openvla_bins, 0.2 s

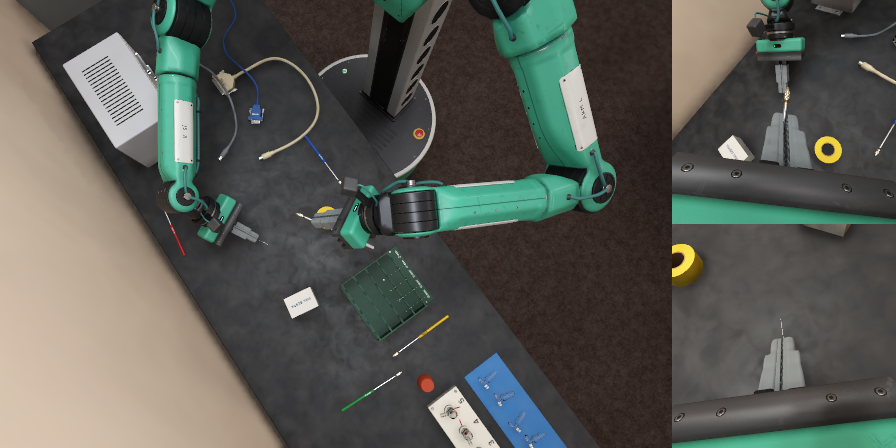R -212 31 943, 62 43 66, -46 88 -14, 0. L -32 -7 734, -75 6 66, 38 -78 50, 3. Camera 951, 0 -16 -99

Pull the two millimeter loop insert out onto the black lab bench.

128 128 128 128 128 129 17 128 128 128 128 128 128 0
